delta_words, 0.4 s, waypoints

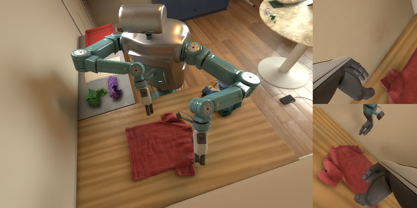R -118 696 435, 0 100 -2, 19 -2 -98, 42, tips 15 19 124, 21 75 125, 4 75 125. L 97 675 174, 0 100 -10, -1 10 100, 34, tips 15 -23 124, 21 -71 125, 4 -71 125. Base. Camera 818, -10 83 55, 99 12 0

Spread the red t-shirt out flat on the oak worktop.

R right 97 down 63 away 28 tipaway 1 ccw 6 open 1t500500500i500500500m500500500 L left 26 down 94 near 56 tipaway 5 cw 2 close 1t500501500i500500500m500500500 B500500500
